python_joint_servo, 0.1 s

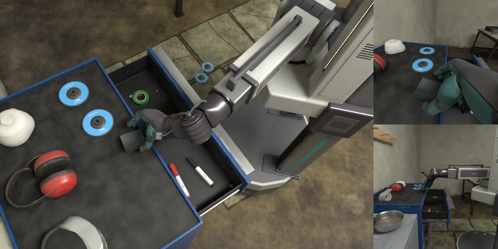R joints -60 91 56 -48 -79 129, 490 453 195, 46 35 -81, 60 -80 0, 73, tips 15 3 122, 24 91 123, 6 90 123, -9 32 79, -18 32 70. Torso joints 564. Camera 307 816 1060, 5 -45 -89, -98 -20 5
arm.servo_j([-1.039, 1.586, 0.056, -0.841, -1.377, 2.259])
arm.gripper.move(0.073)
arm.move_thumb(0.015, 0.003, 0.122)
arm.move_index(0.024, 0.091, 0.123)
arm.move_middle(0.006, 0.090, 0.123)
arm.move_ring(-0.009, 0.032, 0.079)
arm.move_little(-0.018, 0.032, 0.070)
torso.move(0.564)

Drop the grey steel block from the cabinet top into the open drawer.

arm.servo_j([-1.035, 1.556, 0.062, -0.843, -1.354, 2.278])
arm.gripper.move(0.064)
arm.move_thumb(0.015, 0.006, 0.122)
arm.move_index(0.024, 0.087, 0.124)
arm.move_middle(0.006, 0.086, 0.123)
arm.move_ring(-0.009, 0.032, 0.078)
